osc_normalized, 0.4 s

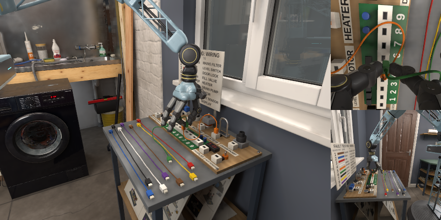R 774 -34 87, -5 -1 -100, -100 -3 5, 5, tips 0 -16 175, 30 97 176, 0 13 177, -30 95 176. Base. Camera 354 -707 447, 40 84 -36, 90 -44 -2

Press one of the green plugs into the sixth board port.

[-0.003, -0.002, -0.023, 0.000, 0.000, 0.000, 1.00, 0.000, 0.000, 0.000, 0.000, 0.000, 0.000, 0.000, 0.000, 0.000, 0.000, 0.000, 0.000, 0.000, 0.000, 0.000]
